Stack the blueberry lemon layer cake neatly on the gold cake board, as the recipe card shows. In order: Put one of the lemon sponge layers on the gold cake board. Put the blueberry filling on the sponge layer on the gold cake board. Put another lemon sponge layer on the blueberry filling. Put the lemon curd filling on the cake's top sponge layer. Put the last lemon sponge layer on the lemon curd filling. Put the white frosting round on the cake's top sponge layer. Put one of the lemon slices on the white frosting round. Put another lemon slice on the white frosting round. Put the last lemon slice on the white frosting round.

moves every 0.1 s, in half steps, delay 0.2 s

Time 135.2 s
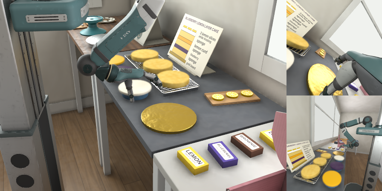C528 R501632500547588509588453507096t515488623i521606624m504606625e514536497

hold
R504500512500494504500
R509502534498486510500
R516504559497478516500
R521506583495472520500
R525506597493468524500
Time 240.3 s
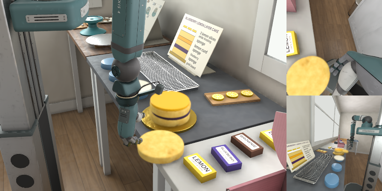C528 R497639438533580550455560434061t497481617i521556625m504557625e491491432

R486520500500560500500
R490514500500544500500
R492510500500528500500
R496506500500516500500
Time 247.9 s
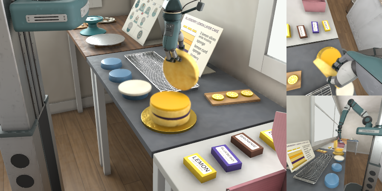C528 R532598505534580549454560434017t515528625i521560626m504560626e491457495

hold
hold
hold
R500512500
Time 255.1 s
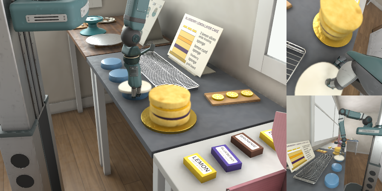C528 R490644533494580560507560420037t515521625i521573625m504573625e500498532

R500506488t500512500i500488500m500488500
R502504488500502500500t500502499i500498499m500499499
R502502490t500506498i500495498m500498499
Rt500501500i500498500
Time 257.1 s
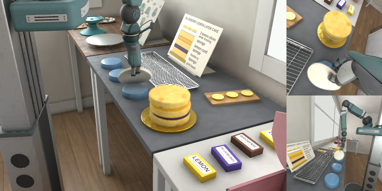C528 R490621538494580560507560420009t516535624i521559625m505559625e491477531

R537416467500518500500
R550424450500522500500
R554432440500526500500
R560448434500528500500
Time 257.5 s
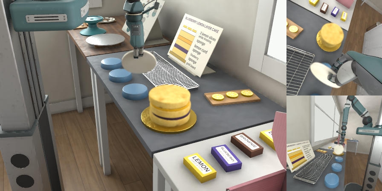C528 R496603535500580560500560420009t515535624i521559625m505559625e482458521

R567464428500528500500
R573480425500530500500
R575492423500530500500
R571500428500526500500i500497499
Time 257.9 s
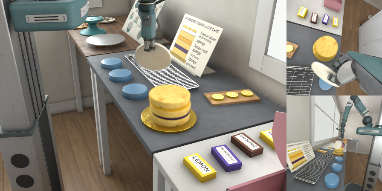C528 R508593522511580559485560421009t515535624i521559625m505559625e479449505

R562502436500522500500
R546502454500516498500
R529500469500510498500
R515500485
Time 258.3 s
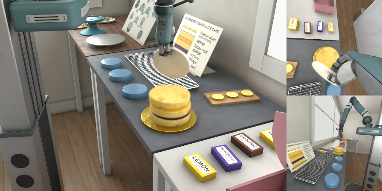C528 R524592505523580555469560426009t515535624i521558625m505559625e484451495

R506500494500502500500
hold
hold
hold
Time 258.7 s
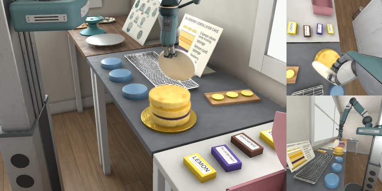C528 R527592502525580555467560427009t515535624i521558625m505559625e486452492

hold
hold
R500498500
hold
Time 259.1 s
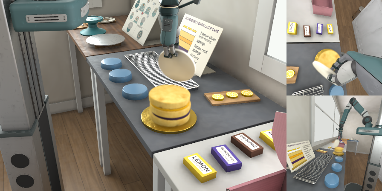C528 R527592502525580555467560427009t515535624i521558625m505559625e486452492

hold
hold
hold
hold
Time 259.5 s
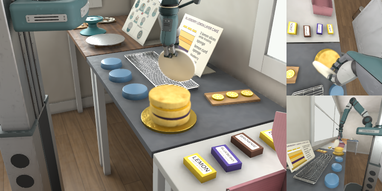C528 R527592502525580555467560427009t515535624i521558625m505559625e486452492

hold
R498512498
R498526496
R495528486
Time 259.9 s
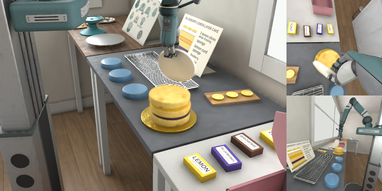C528 R527592502525580555467560427009t515535624i521558625m505559625e486452492

R489524476
R483522465
R479524459
R481528459
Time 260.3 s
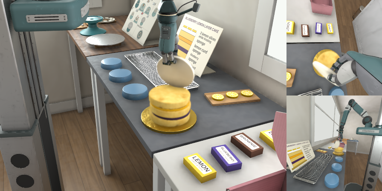C528 R526598498525580555467560427008t515535624i521558625m505559625e490455491

R483532461
R483536465
R483540467
R487542470
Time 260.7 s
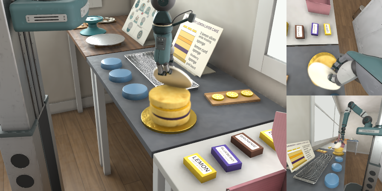C528 R522605489525580555467560427008t516536623i521559625m505559625e493459485

R489542474
R489544478
R491544480
R493538486
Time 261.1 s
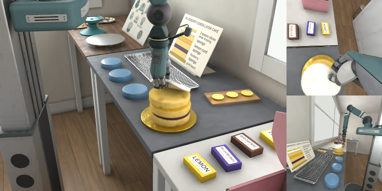C528 R519614483525580555467560427008t516536623i521559625m505559625e499466479

R494526492
R498512496
R500504498
hold
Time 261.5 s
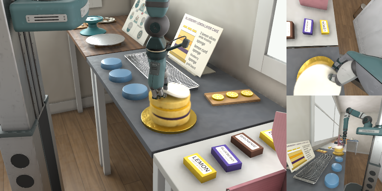C528 R517621480525580555467560427008t516537623i521560625m505560625e504474475

hold
R502502506i500496499
R504504508t500499500i500499499m500501499
R498504498t500492501i500505500m500506500
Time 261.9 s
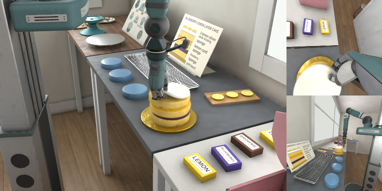C528 R517621480525580555467560427008t516537623i521560625m505560625e504474475

R493502484t500488501i500509500m500508500
R489498476t500489501i500508500m500507500
R489490474i500506500
R491476480i500502500
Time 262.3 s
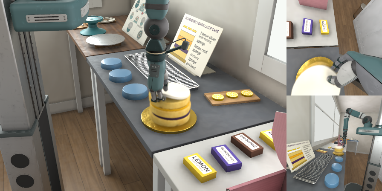C528 R517622479525580555467560427023t515528624i521567625m505566625e504475474

R493466486t500499500
R494464490i500499500
R496470492
R498484496
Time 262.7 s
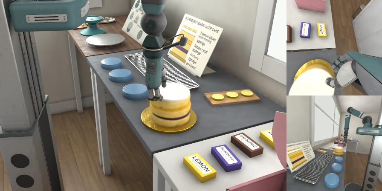C528 R515617475525580555467560427030t515524624i521570625m505569625e501470470

hold
hold
hold
Rt500496501i500505502m500497498
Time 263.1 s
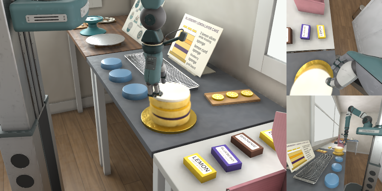C528 R514614474525580555467560427030t515524624i521569625m505569625e498467470

Rt499485502i498517502m500484486
Rt500473501i496527501m501476470
Rt500470498i495526498m502480461
Rt500478497i496519496m501493469
Rt500489497i498509497m501499481
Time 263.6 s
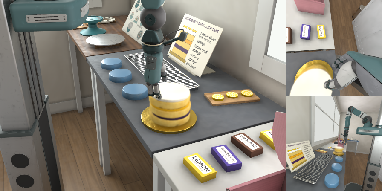C528 R515614474525580555467560427045t515510626i519587628m505552609e498467470

Rm500500491
hold
hold
hold
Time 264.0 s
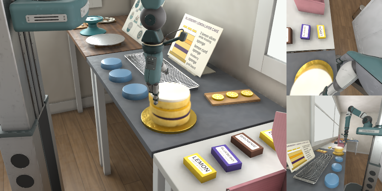C528 R515614474525580555467560427070t515489623i515604624m506544577e498467470

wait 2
R507496514500486496500t500504501i500497501
R519492533498470492500t500516501i500487501
R530490551496454490500t500517498
R540488563497442486500t500514494i500489496
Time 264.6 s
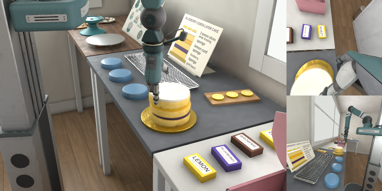C528 R515613475524580556470560426070t515489623i515604624m506543574e498467471

R549488572495436484500t500506494i500492492
R555490574495434482500t500503495i500495492
R565492574493432482500t500502498i499500500
R571498573491432480500t500506497i500497501m500500498
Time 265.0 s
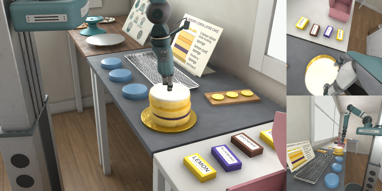C528 R523611488508580559508559420042t515508619i515586622m506543574e499465481

R578510569491434478500t501500499i500499498m501500500
R580524567489434478500t499499499m500500501
R580540563487436478500t500497499m500500501
R578552559485436475500i500501499
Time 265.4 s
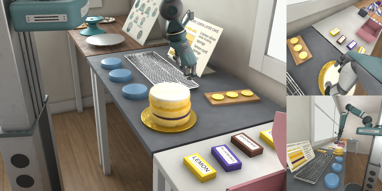C528 R537611502491584553555549432036t515512616i515583619m506544573e501468491

R574560555483440473500
R570566551483442473500
R568570550481444473500
R566570548481446473500
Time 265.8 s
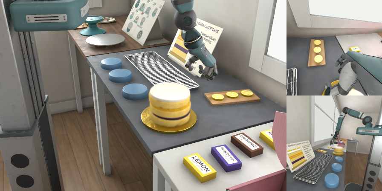C528 R554622515484592536588530463040t515509615i515584616m506543574e508482499

R562564544481452473500
R555558538483458475500
R541544527487468482500
R527530519490480488500
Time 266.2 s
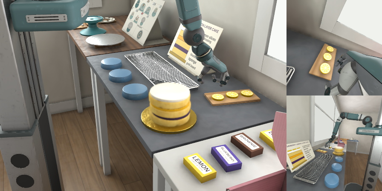C528 R567635523489598519599512494040t515509615i515584616m506543574e513501505

R514516508496490494500
R504506502498496496500
R500502500
hold
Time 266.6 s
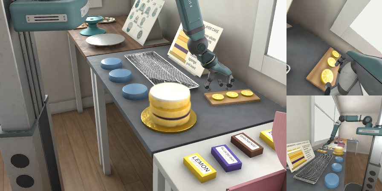C528 R575643529498600507599501515040t515509615i515584616m506543574e514511508

hold
hold
R500514500
R498528500
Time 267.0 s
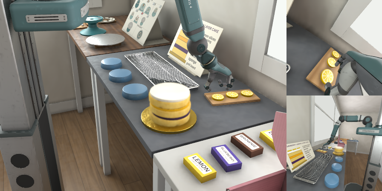C528 R576644529499600507599500516040t515509615i515584616m506543574e514511508

R498534500
R498534500
R498530500
R500522500
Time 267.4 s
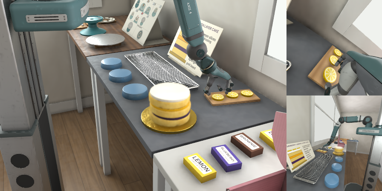C528 R575649529499600507599500516040t515509615i515584616m506543574e514515508

R500512500
hold
hold
R498512498t500504496i500496493
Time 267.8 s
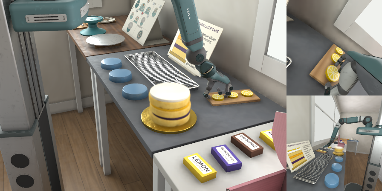C528 R575653529500600507599499516040t515509615i515584616m506543574e514520508

R498518498t500506493i500495493
R498518500t500501500i501495494
R502514500t499503499i500499500m500500499
R502510500i500499501m500500497
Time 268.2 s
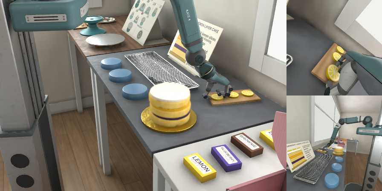C528 R575654529499600507599500516035t516512611i515580610m506543574e514521508

Rt500503499
Rm500500497
hold
R502506500
R502500500i500499500
R502494500
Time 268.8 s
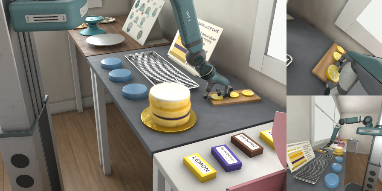C528 R575654529499600507599500516034t516512610i516578609m506544571e514522508

R500484500
R500468498m500500499
R500460498
R500462500
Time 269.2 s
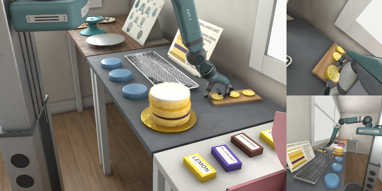C528 R575653529499600507599500516031t516514609i516578609m506544570e514520508

R500470500m500500504
R500482500m500500503
Rm500500501
Rm500500498
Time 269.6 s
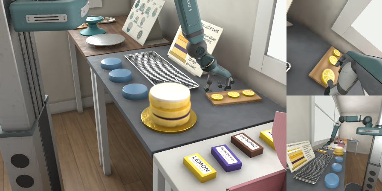C528 R575645529499600507599500516031t515515609i516578609m506543570e514512508

hold
R502500502
R520498507498496500500t500499502i500501502m500500501
R542498513494492500500t500498503i500504505m500500502
R561498520492490500500t500495505i500505506m500500503
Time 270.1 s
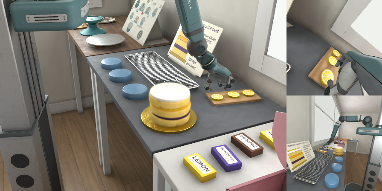C528 R575644529499600507599500516031t515515609i516578609m506543571e514512508

R571496525492488498500i500505505m500500503
R559496520494490498500
R540498511496494498500t500499501
R522498507498496498500
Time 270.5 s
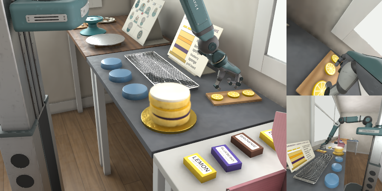C528 R587644533499600502597501523038t515510614i516583615m506543574e514518508

R508500502
hold
R502500500
hold
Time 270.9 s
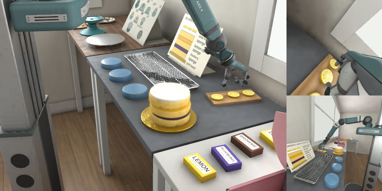C528 R593643534500600500596500526039t515509615i516585616m506543574e513522509

hold
R498514498
R498528498
R498536500
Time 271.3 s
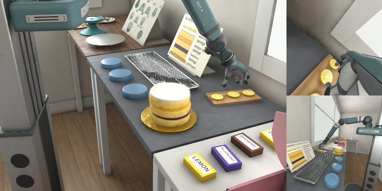C528 R593643535500600500596500526040t515509615i516585616m506543574e513522509

R500534500
R500530500
R500522500
R500512500
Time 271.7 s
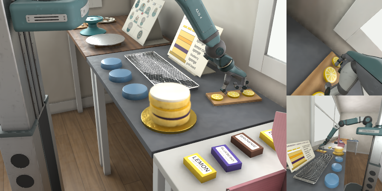C528 R593649534500600500596500526040t515509615i516585616m506543574e513529508

hold
Ri499500500
hold
R498508498t500504497i500495493
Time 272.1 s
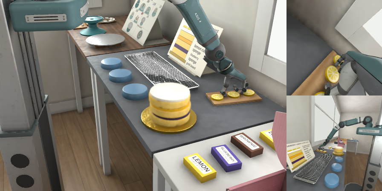C528 R593652534500600500596500526040t515509615i516584616m506543574e512532508

R498514498t501506493
R500518500i501496493
R500514500t500501500i500500499
R500510500t500501500i501498498m500500498
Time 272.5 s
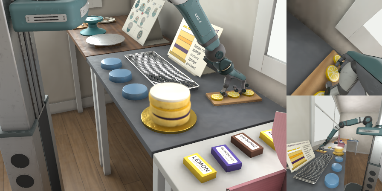C528 R593653534500600500596500526034t515513611i515579610m506543574e512533508

Rm500500497
Rt500502500i500498499m500500497
Rt500502500m500500498
Rm500500498
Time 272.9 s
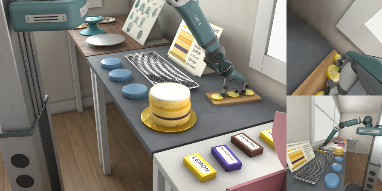C528 R593654534500600500597500526031t516515608i516578608m506543573e512535508

R498504500
R500498500
R500490500i500498500
R500482500
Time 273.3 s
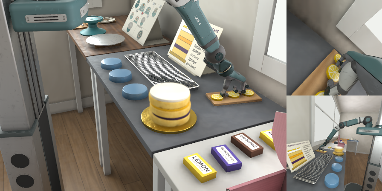C528 R593654534500600500596500526030t516515608i516577607m506543570e512534508

R500470500
R500462500t500501499
R500462500
R500468500
